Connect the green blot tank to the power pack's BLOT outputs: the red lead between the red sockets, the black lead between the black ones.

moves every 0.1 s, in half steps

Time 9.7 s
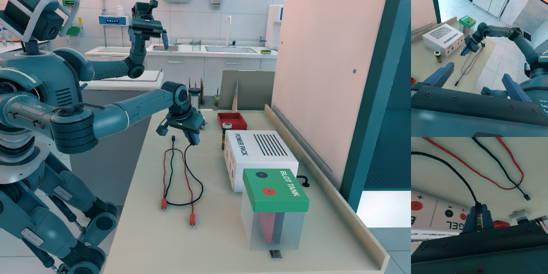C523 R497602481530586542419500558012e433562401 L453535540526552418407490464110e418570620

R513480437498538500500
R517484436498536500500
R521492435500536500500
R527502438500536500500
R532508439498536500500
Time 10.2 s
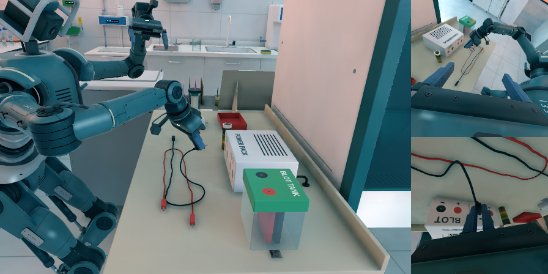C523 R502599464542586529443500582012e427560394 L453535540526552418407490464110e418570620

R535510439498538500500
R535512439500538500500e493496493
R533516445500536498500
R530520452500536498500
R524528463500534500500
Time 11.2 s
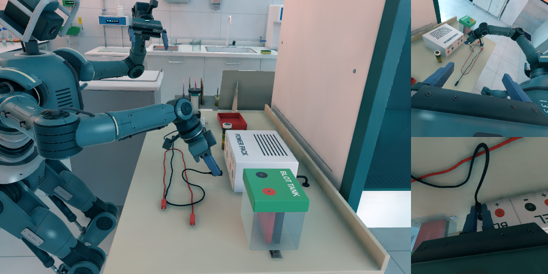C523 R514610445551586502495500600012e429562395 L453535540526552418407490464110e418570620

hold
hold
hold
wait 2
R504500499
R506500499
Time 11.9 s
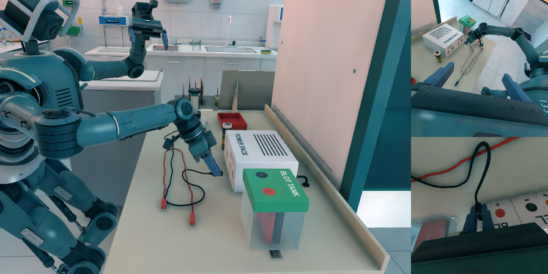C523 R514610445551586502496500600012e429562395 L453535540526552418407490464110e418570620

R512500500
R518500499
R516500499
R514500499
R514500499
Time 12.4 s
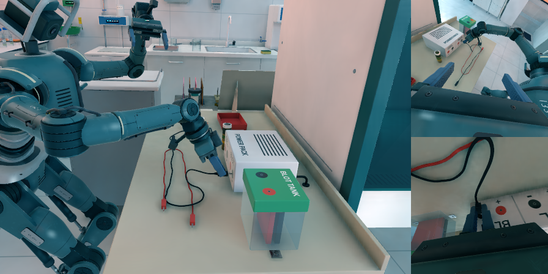C523 R518610445551586502496500600012e431562398 L453535540526552418407490464110e418570620

R514500499
R516500501501500496500
R522500500501500494500
R525500502501500494500
R529500501501500492500
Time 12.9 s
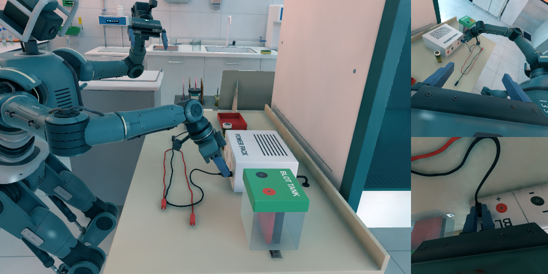C523 R521610445552585502496500600012e432563399 L453535540526552418407490464110e418570620

R525500502
R522500500
R514500499499500496500
R506498499500500500500
R502498500500500500500
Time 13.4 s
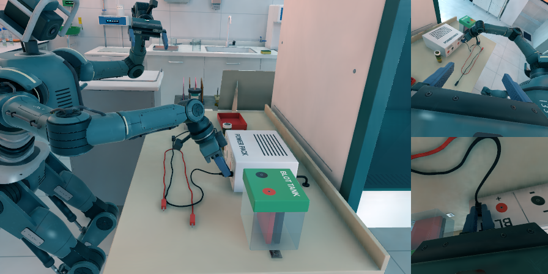C523 R521610445551586502496500600012e433563400 L453535540526552418407490464110e418570620

R500498500
R500498500
hold
hold
R500500500500500500518
R502500500
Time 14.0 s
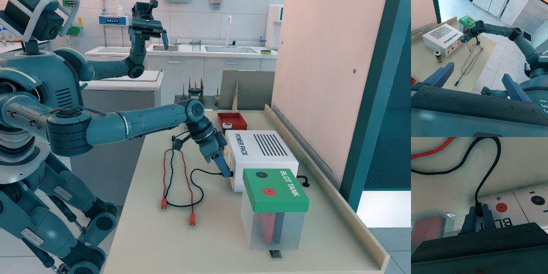C523 R521610445551586502496500600021e433563400 L453535540526552418407490464110e418570620

hold
hold
hold
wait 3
R498496500
R492488499
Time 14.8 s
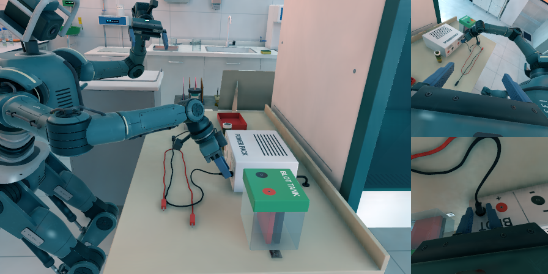C523 R521610445551586502496500600030e433563400 L453535540526552418407490464110e418570620

R484476501500500500506
R477468508500496500500
R471466518500488500500e485480484
R465474531500480500500
R463484543502472500500
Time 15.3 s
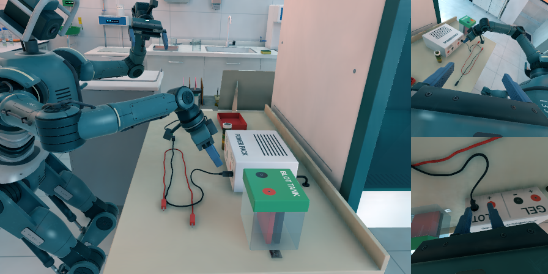C523 R513602450551586508485500599036e430559396 L453535540526552418407490464110e418569620

R463490552502466500500
R463494556502464500500
R462496560504462497500
R462496560504462497500
R462494558504462499500
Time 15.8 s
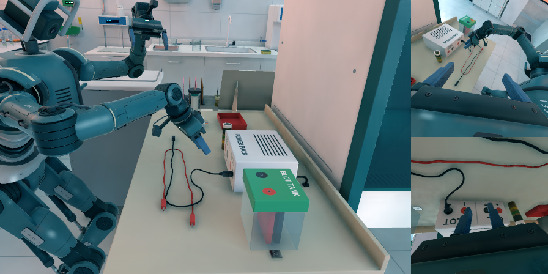C523 R504600465547584527452499588036e428560395 L453535540526552418407490464110e418570620

R460496558502462500500
R460496558502464500500
R462496558502464500500
R462496558504462499500
R464500557504462497500e510500512
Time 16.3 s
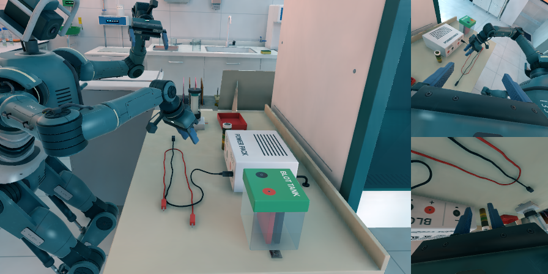C523 R493599481535583543425498566036e430561397 L453535540526552418407490464110e418570620

R468502559502464498500
R470504560502464500500
R470506560504462499500
R470508560504462499500
R471506562502462498500
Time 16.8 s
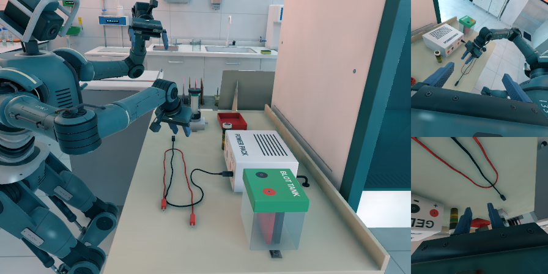C523 R485601498519582555407498536036e435563403 L453535540526552418407490464110e418570620

R473508562502464498500
R472508560504464499500
R472508558504464499500
R474510558502464498500
R476514555502468498500
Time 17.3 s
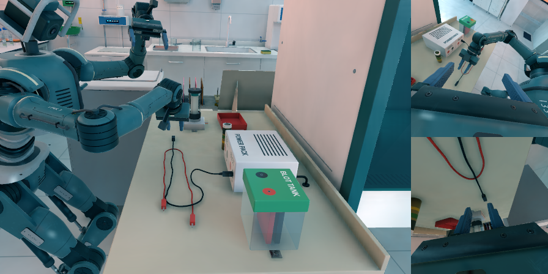C523 R478603514501580560400500502036e442567414 L453535540526552418407490464110e418570620

R480522546502476500500
R486530535502486500500
R492530524500494500500
R497526515500498500500
R499516508
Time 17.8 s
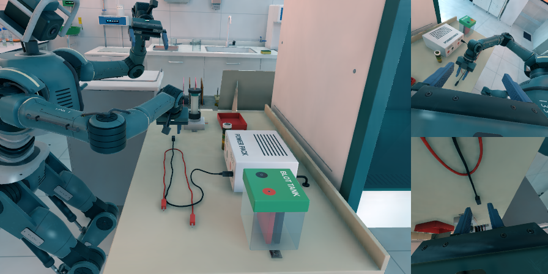C523 R475611522495580560400500492036e445571421 L453535540526552418407490464110e418570620

hold
R500502500
hold
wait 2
R500502502
R501506506500500500485
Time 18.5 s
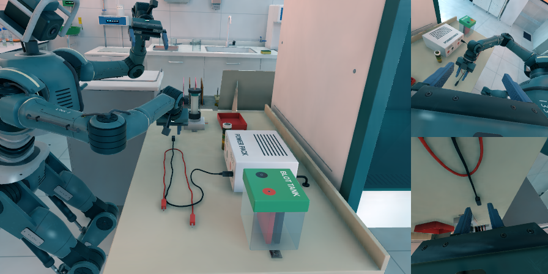C523 R475611522495580560400500493036e445572422 L453535540526552418407490464110e418570620

R501518516
R500530524
R501532526
R502526522
R501520516e502502510
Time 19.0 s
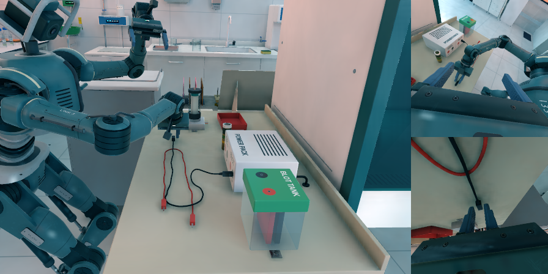C523 R475618527495580560400500492021e446575427 L453535540526552418407490464110e418570620

R498516513
R499508506
R500506502
hold
R500500500500500500479
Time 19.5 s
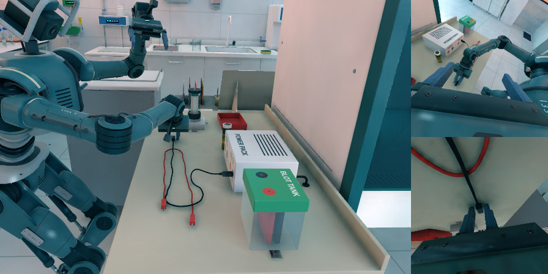C523 R475620529495580560400500493021e446575428 L453535540526552418407490464110e418570620

hold
hold
hold
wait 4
R500498500
R500496498500500498500
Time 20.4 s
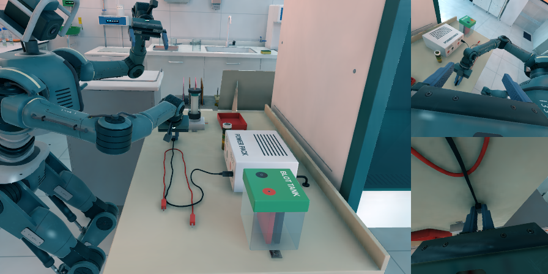C523 R475620529495580560400500493012e446575428 L453535540526552418407490464110e418570620

R501486494495498497500
R503476485493494493500
R510462466488490488500
R519454446481486485500
R525450428476484482500
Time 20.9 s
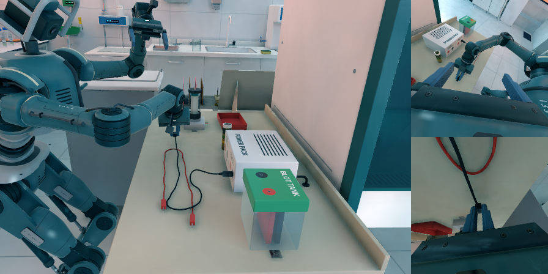C523 R477612522499585552401507485012e446568426 L453535540526552418407490464110e418570620

R533450415474482480500
R536450406474480478500
R537452404474480478500
R537452404474480478500
R537450404474480478500
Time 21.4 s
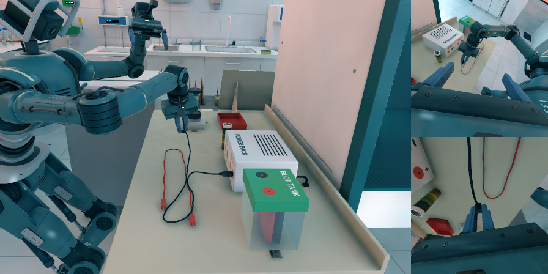C523 R487599497509595531409520465012e443556417 L453535540526552418407490464110e418570620

R538448406474480478500
R538448406474482478500
R540450405474482478500e476464470
R541452403474480478500
R545458402474480478500
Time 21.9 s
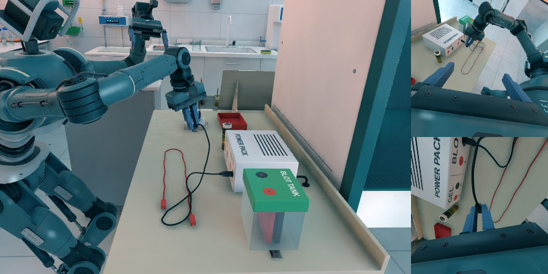C523 R497584471525596511422527443012e437547408 L453535540526552418407489464110e418570620

R549466403474482478500
R551472403474482478500
R553476403474480478500
R555478402474480478500
R557478400473480476500
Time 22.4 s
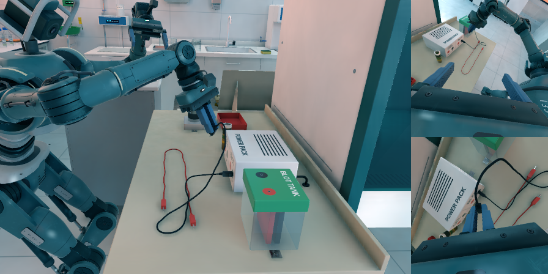C523 R511577444543590494440524424012e431546401 L453535540526552418407490464110e418570620

R557478402473480476500
R556476404476480478500
R556476404476480478500
R554480407474482478500
R552490419476482478500
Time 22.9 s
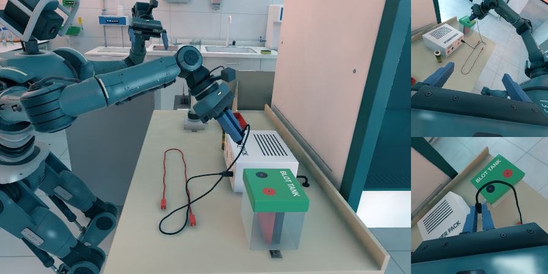C523 R526571417563576483459514410012e426548395 L453535540526552418407490464110e418570620

R549500436478482480500e490508488
R541514458480484481500
R535524479483486485500
R527528493486490488500
R518522497490492492500
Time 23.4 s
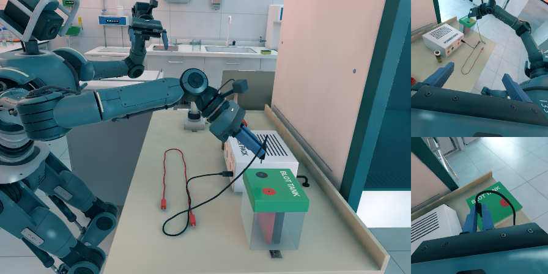C523 R536575406576562480473502404012e425552393 L453535540526552418407490464110e418570620

R510512498
R504506499500498498500
R502502502500500498500
R500500500
hold
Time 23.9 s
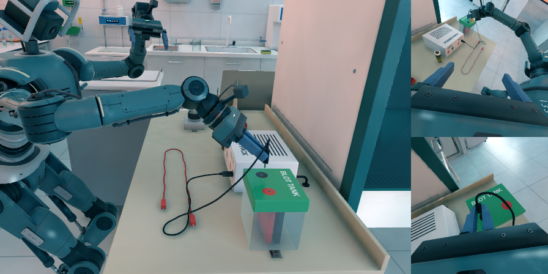C523 R538577406578560481475501403012e425553393 L453535540526552418407490464110e418570620

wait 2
R498502500
R498504498
R493512495
R491518496
R493518497
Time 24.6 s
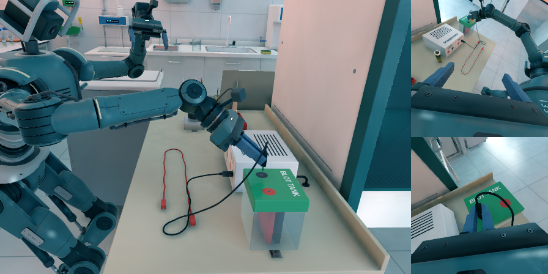C523 R536579405578560480475501403012e424554391 L453535540526552418407490464110e418570620

R498514498
R500514500
R500516500
R500518500500500502500
R500524500501500506500
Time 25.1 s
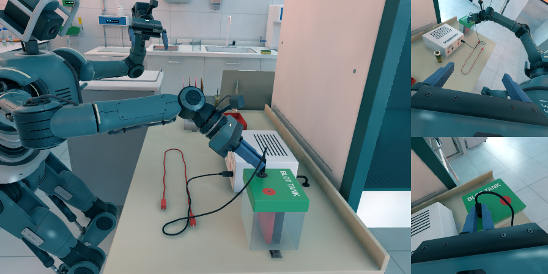C523 R536582405578559480475501403012e423555391 L453535540526552418407490464110e418570620

R500528500501500508500
R500530500501500508500
R500530500501500508500
hold
R498514500500500502500
